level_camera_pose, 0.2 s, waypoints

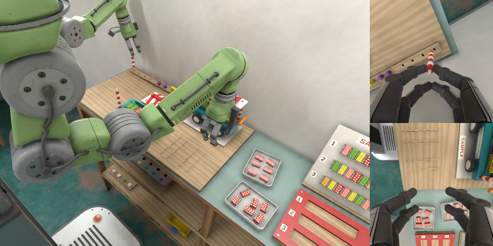R 125 562 543, 0 100 0, 65 0 76, 51, tips 18 -33 147, 18 34 147, -18 33 147, -18 -33 147. L -228 591 1138, 20 98 7, -34 0 94, 7, tips 18 9 147, 18 -14 147, -18 -5 146, -18 7 146. Base. Camera 732, 3 69 72, 100 -4 0
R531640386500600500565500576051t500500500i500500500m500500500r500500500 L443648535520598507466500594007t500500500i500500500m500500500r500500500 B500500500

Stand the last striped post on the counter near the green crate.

R531640385500600500565500576050 L444642525520598507466500594000t500491496i500513495m500510495r500490496
